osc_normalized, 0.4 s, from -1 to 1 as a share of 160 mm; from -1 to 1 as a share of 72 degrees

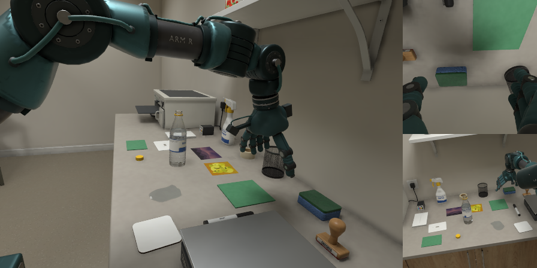R 765 84 151, 30 3 -95, -1 100 3, 119, tips 0 -70 145, 35 89 139, 12 67 146, -12 67 146, -35 67 146. Camera 396 -349 368, 34 89 -29, 94 -34 6

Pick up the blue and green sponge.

[0.444, -0.192, -0.284, -0.010, -0.050, -0.003, -0.89, 0.000, 0.000, 0.000, 0.000, 0.000, 0.000, 0.000, 0.000, 0.000, 0.000, 0.000, 0.000, 0.000, 0.000, 0.000]
